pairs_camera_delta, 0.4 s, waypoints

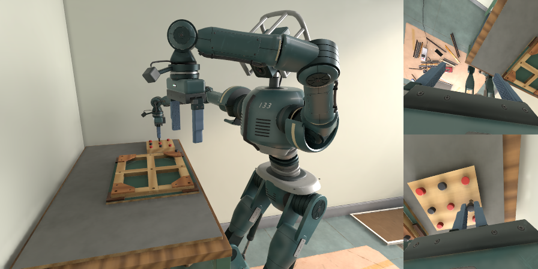R -264 6 1614, 1 96 27, -22 -26 94, 16. L -37 -9 615, 1 96 28, -47 -24 85, 110. Base. Camera 529, -1 -96 -28

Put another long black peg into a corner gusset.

R: position x=-20 y=-19 z=-42 rotation rx=+0.0 ry=+0.0 rz=-0.1 grip=-16 | base forward=+0 left=+0 turn_left=+0.0
